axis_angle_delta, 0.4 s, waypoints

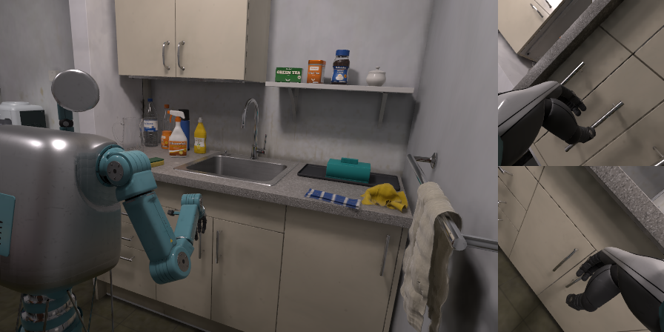R 479 -253 104, 9 1 -100, 98 19 9, 40, tips 15 19 124, 21 74 125, 4 75 125. L 557 312 77, 74 -2 -67, -67 2 -74, 36, tips 15 -21 124, 21 -72 125, 4 -72 126. Base. Camera -552 -835 706, 91 33 -25, 35 -93 5

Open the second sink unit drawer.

right position: 0.0 0.0 0.0; gripper: 4.1; thumb: 0.0 0.0 0.0; index: 0.0 0.0 0.0; middle: 0.0 0.0 0.0
left position: 2.2 2.0 -0.7; rotation: 0.05 -0.93 0.36 2.2; gripper: 3.6; thumb: 0.0 0.0 0.0; index: 0.0 0.0 0.0; middle: 0.0 0.0 0.0
base: 0.0 0.0 0.0
